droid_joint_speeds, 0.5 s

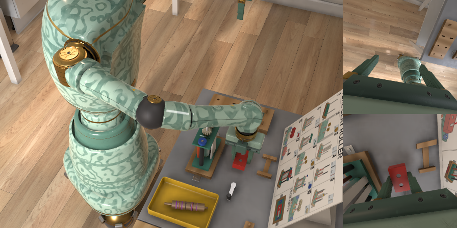R joints 105 22 -110 61 -105 90 -79, 638 -190 47, 0 -2 -100, 100 -1 0, 39. L joints 137 54 -107 101 153 -120 86, 490 296 270, 0 0 -100, 0 -100 0, 110. Torso joints 241. Base. Camera 769 -1088 1280, -25 61 -75, 93 37 -2

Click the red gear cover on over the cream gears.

[0.44, 0.23, 0.01, 0.52, 0.02, 0.31, 0.12, 0.72, 0.00, 0.00, 0.00, 0.00, 0.00, 0.00, 0.00, 0.00, 0.000, 0.000, 0.000, 0.000]
